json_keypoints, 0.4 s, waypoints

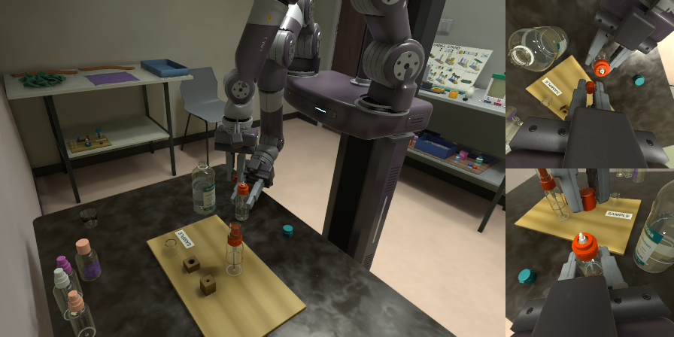R 388 98 55, 68 59 -43, 66 -75 1, 36. L 413 105 145, 2 0 -100, -83 55 -2, 14. Base. Camera 673 730 537, -39 -79 -48, -91 42 4
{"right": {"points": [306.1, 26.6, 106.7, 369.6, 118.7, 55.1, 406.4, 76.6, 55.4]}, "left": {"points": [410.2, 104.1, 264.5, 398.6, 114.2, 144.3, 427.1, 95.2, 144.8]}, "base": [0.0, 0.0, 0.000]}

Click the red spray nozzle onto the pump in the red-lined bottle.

{"right": {"points": [306.4, 26.8, 106.3, 372.3, 116.0, 54.3, 404.2, 79.4, 54.6]}, "left": {"points": [385.5, 94.3, 261.2, 379.1, 100.5, 141.1, 395.2, 88.6, 141.3]}, "base": [0.0, 0.2, 0.000]}
